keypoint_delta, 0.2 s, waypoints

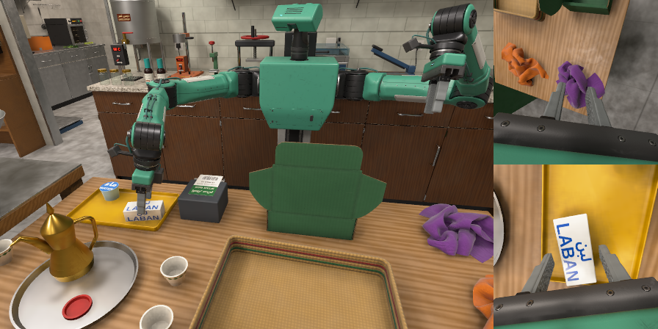R -305 475 671, -22 98 -2, -7 1 100, 66. L 469 216 696, -16 93 -34, 18 37 91, 30. Base. Camera 529, -1 47 88, 100 2 0

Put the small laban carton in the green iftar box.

R500518501502500498498500498 L501501501499499498499498499 B499499500
